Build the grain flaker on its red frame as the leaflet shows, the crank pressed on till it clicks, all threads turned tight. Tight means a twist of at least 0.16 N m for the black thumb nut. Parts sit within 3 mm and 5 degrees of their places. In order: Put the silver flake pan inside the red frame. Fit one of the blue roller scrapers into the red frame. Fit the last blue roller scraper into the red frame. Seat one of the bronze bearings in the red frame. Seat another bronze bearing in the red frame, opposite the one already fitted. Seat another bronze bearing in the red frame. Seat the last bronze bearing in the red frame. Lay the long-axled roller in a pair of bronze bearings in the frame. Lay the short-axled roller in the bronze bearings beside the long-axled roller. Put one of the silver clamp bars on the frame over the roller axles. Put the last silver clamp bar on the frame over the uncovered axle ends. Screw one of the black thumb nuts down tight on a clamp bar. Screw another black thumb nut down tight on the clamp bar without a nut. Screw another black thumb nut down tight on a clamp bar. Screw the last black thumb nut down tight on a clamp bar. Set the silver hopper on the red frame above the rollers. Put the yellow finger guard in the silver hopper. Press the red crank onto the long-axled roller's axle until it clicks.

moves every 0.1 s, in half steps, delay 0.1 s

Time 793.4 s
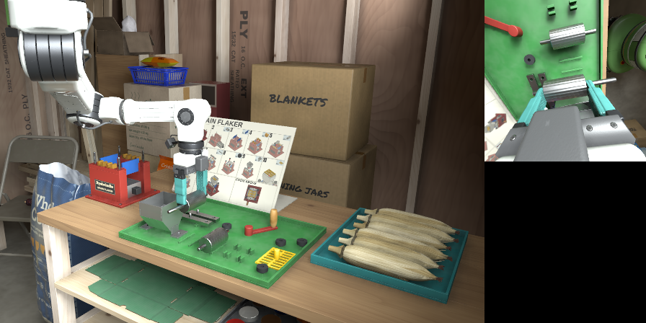C516 R465606531500600500447500415078e387550558

R438450571e418452495
R432464576e415456486
R429474579e416462480
R429480579e420468475
R429482579502500499500e427474471
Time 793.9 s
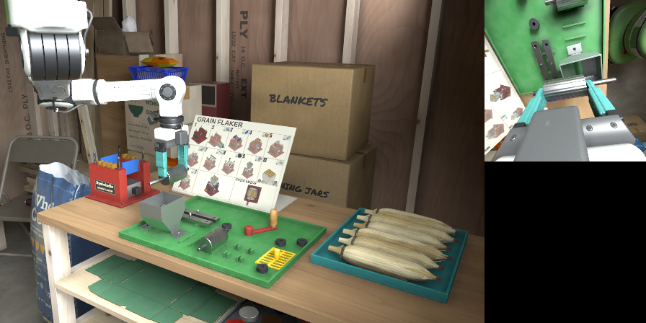C516 R449595550501600501447501415078e366539556

R429480581e434472470
R429480579e441472473
R431480580502498501500e451472475
R429482581e455478475
R429480581502500499500e463478477
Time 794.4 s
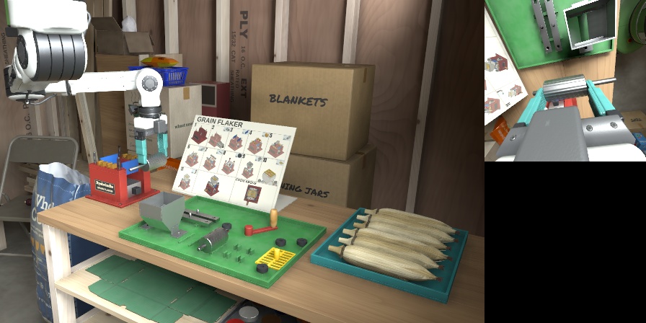C516 R430591571501600502447503415078e350532549

R429480579e468478480
R429480579e473480484
R429480579e479480488
R429480579502498499500e486482492
R431480580e489482495
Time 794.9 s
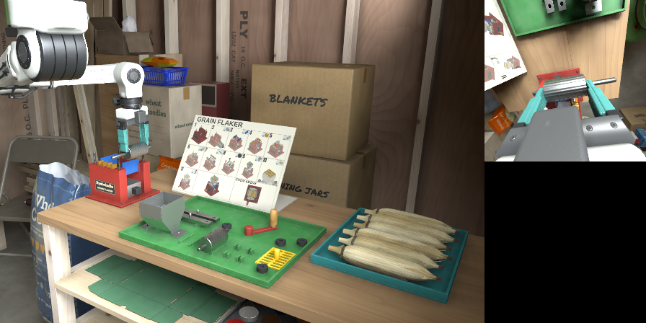C516 R412588592502600503447504415078e342528544

R431486580e498486501
R432494578502500501500e503488505
R435504573e507496506
R447522560e509508505
R462538545502500499500e514520508
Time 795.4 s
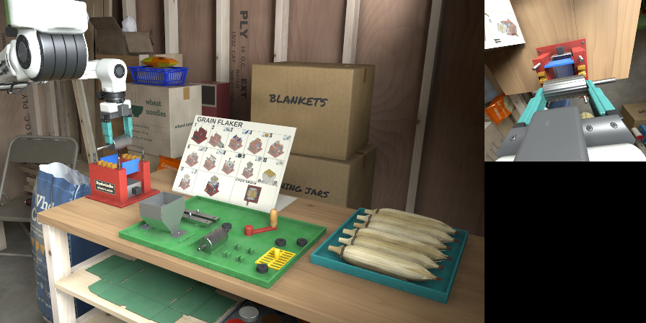C516 R393587612503600504447505415078e342525544

R478540525e511520505
R491532510e508518502
R499516502e504508501
R502502499e500500500
Re499496502
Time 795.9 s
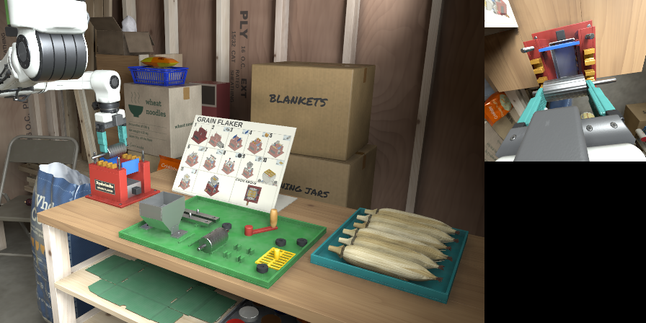C516 R388597619503600505447506415078e344530545

R501494498
hold
hold
hold
R500498500
R500504500
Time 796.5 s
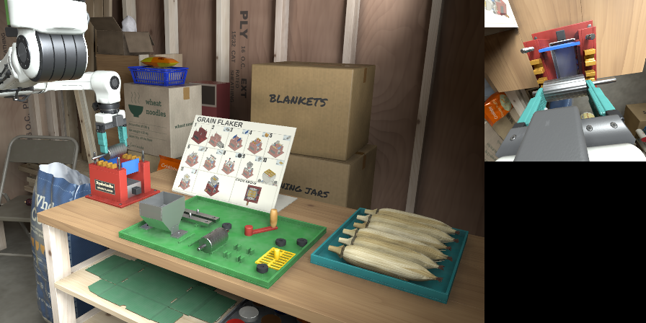C516 R388597619503600505447506415078e344530545

R498508499
R498506499500502500500
R500504500
R500504500
R499502496
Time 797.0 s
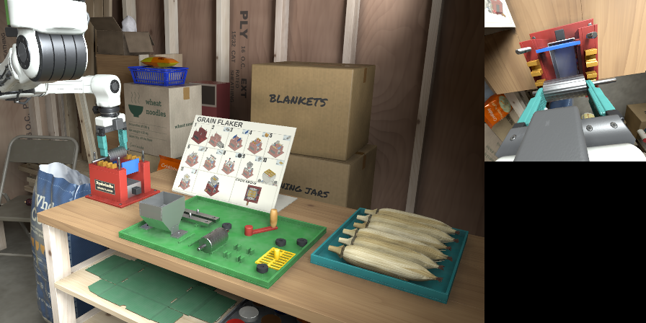C516 R388600619503600505447506416078e345532545

R495498494
R497498495
R499500498
R500502500497500503500
R502502501493500504500
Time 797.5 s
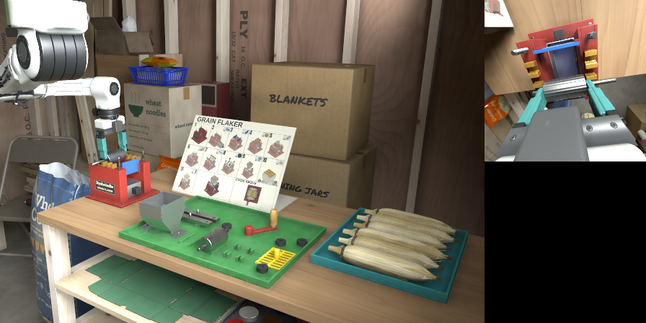C516 R387602619504600505447506416078e345533544

R502502501492500506500
R501502502494500505500
R501500502
R500500500
hold
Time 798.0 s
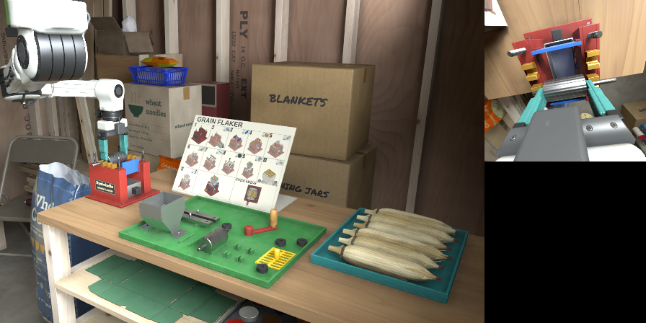C516 R388604619500600500447500415078e348533547

hold
hold
R500500500500500500510
hold
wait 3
R501500498
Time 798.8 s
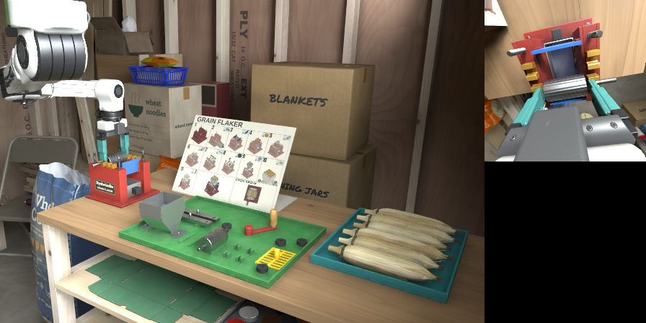C516 R388604619500600500447500415088e349533547

R501490498
R501472498
R512456487500500500506
R531452465e485476496
R550462442e480480490
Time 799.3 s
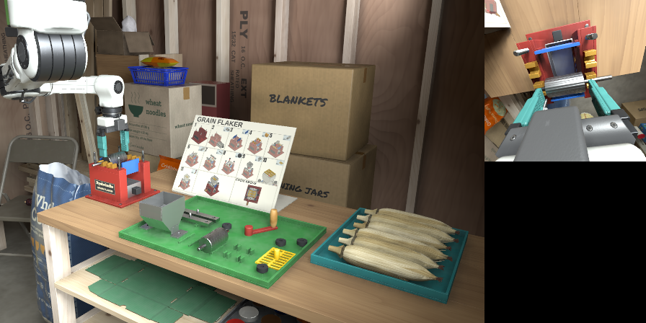C516 R389600618500600500447500415088e347531547

R565480425e484492489
R571496419e490504491
R574506415
R574510415
R576510416
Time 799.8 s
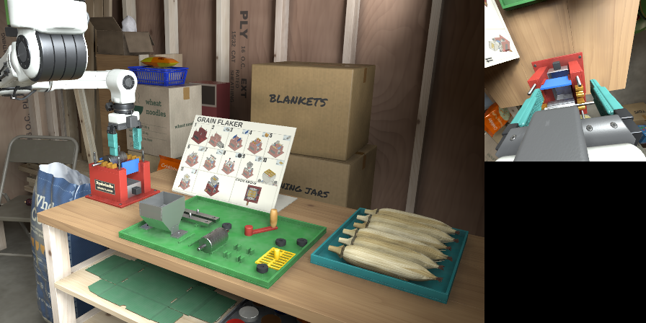C516 R405595600500600501447500415094e344530545

R576512416
R574512415e521516512
R574510417e527514516
R574510417e534520518
R574512417e542524520
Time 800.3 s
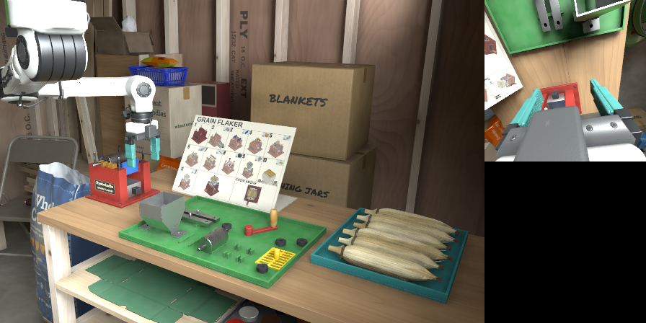C516 R424598578500600501447500415094e348535547

R574512417e547524524
R574510417e555522526
R574510415
R574510415
R573512415
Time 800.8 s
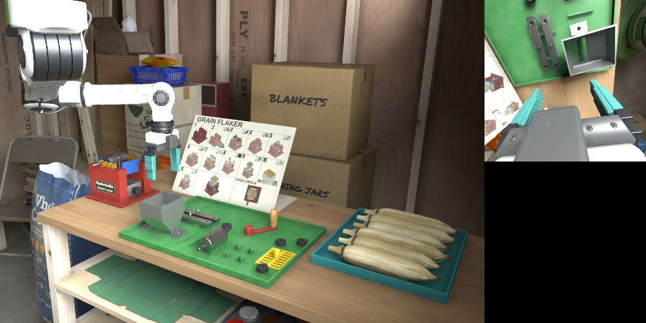C516 R444601557500600501447500415094e361541553

R574510417
R574510417
R574512417
R572514417
R571518419
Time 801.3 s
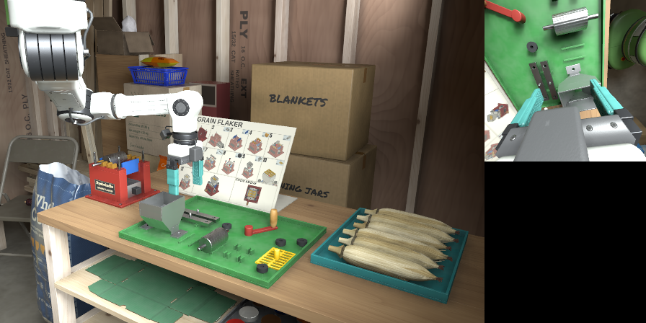C516 R463604535500600500447500415094e384550558

R569526420e600530493
R562536430
R549548446
R532552461
R516546480
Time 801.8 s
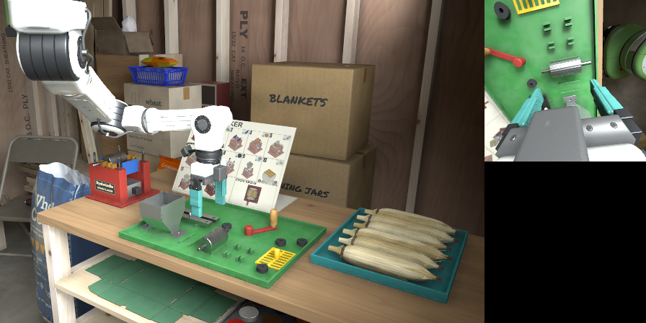C516 R480613516500600500447500415094e407558555

R507532492
hold
hold
hold
R501514502
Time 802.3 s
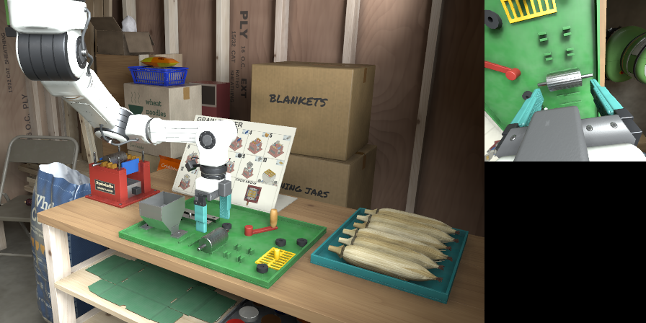C516 R482620513500600500447500415094e409562553

R502528501
R502534501
R500532500
R500530500
R501524498
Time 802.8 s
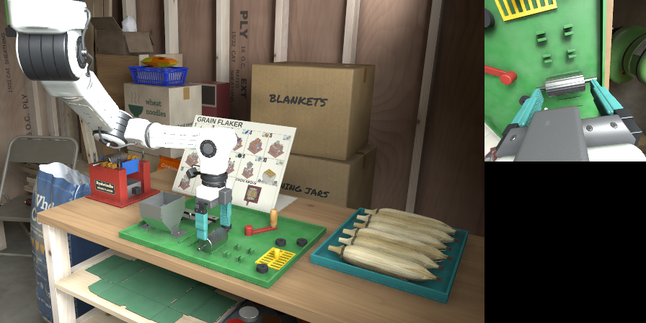C516 R482626514500600500447500415094e409564551

R500514500
hold
R500500500
R501498498500500500460
R500500500500500500460
R500500500500500500460
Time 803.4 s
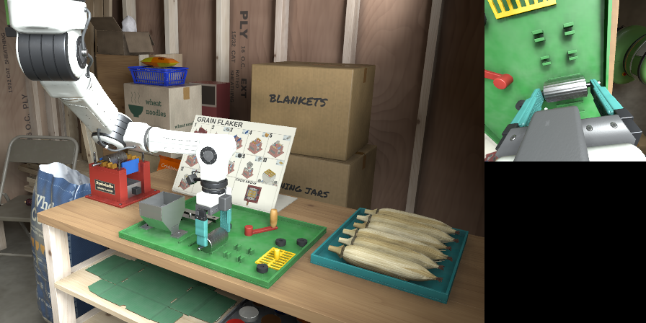C516 R482629513500600500447500415094e408565550

hold
R500498500500500500460
R500498500500500500460
R500498500500500500490
R500498500500500500490
R500498500500500500490
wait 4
R500478500
R499454502
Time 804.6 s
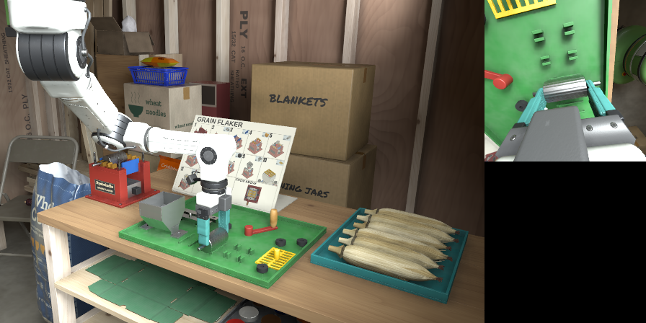C516 R482630514500600500447500415078e408565550

R493422510
R481398522
R466398540e461448534
R451414554501500498500e439448530
R440436570e419452522
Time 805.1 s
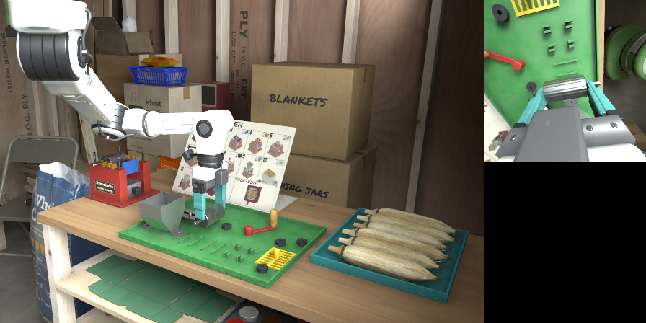C516 R479611518500600500447500415078e405558555

R434450577e408456515
R430460582502498501500e402458507
R428468583e401462498
R427470585502500499500e403464489
R427472585e411462485
